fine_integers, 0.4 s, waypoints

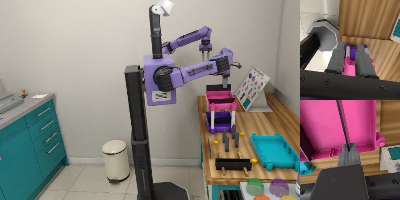R 494 88 1086, -1 0 -100, 19 98 -1, 2. L 439 362 1219, 0 0 -100, 96 -28 0, 25. Base. Camera -27 -1362 1550, 0 94 -33, 100 -4 -9
49406,8777,108552,-2972,-31221,77,202,43944,36154,121879,-25095,-18889,9,2473,0,0,0

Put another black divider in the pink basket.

49558,8830,107539,-2878,-31229,-72,2,43933,36002,121910,-25090,-18887,4,2473,-1,0,-2
